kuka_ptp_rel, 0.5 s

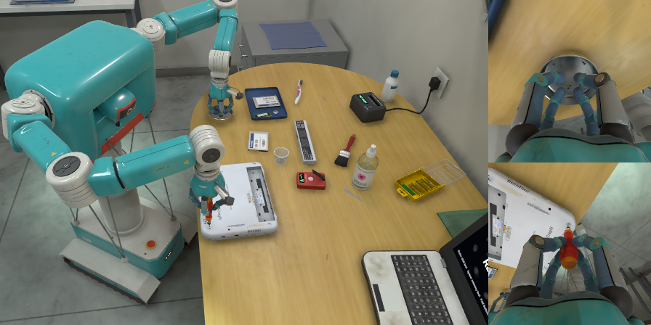R joints 92 46 -64 72 92 -100 -153, 569 -206 882, -3 0 -100, -95 -32 3, 17, tips 0 -16 121, 14 0 122, 0 15 122, -16 0 122. L joints 75 84 -74 138 -92 78 17, 333 292 775, 0 0 -100, 58 -82 0, 22, tips 0 17 123, 18 0 123, 0 -18 123, -18 0 123. Torso joints 289. Base. Camera 921 -764 1674, -30 65 -69, 90 44 3

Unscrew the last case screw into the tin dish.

R: PTP_REL {A1 0.51, A2 0.04, A3 0.28, A4 -0.28, A5 0.21, A6 -0.63, A7 -0.09}
R: GRIP(1.9)
R: SET_thumb({thumb_x 0.0, thumb_y -1.0, thumb_z 2.0})
R: SET_index({index_x 2.0, index_y 0.0, index_z 3.0})
R: SET_middle({middle_x -0.5, middle_y -2.9, middle_z -3.8})
R: SET_ring({ring_x -2.3, ring_y -0.5, ring_z 2.8})
L: GRIP(21.8)
